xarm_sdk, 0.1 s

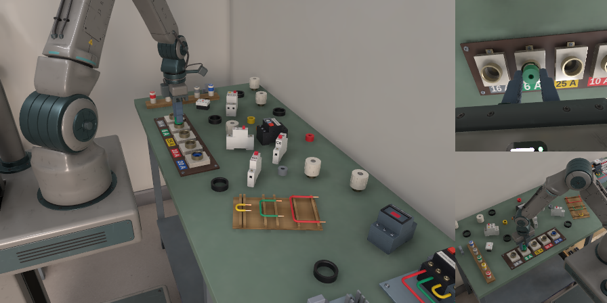R 366 333 855, 0 0 -100, 0 -100 0, 25. Base. Camera 136 -729 1378, 30 80 -52, 94 -35 0
arm.set_servo_cartesian([366.4, 333.2, 855.2, 179.9, -0.1, 0.1])
arm.set_gripper_position(194)
base.move(0.0, 0.0, 0.0)

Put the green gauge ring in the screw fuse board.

arm.set_servo_cartesian([365.9, 332.5, 853.1, 179.9, -0.1, 0.1])
arm.set_gripper_position(3)
